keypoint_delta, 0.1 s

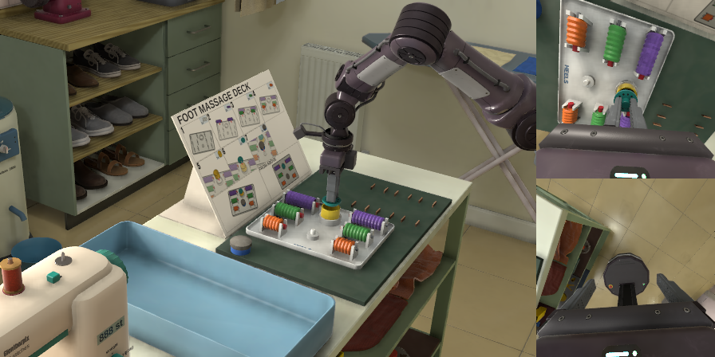R 758 761 1716, 0 100 0, 100 0 9, 110. L 186 807 1574, 0 100 0, 32 0 95, 14. Base. Camera 897, 2 44 90, 100 -5 0

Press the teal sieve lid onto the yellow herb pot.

R500500500500499500500500500 L500500500498499494502499506 B500500500
